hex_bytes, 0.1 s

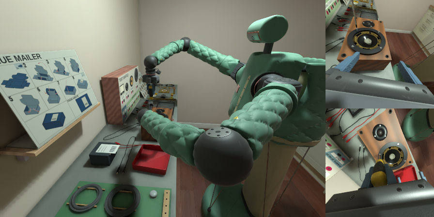R -80 333 1057, 0 100 0, 90 0 -43, 29. L -22 460 861, 29 53 80, 94 0 -35, 110. Base. Camera 1443, 0 40 92, 100 -1 0

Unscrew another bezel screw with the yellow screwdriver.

7FF8008067FE808AB3D3C800800800800800800000800800800
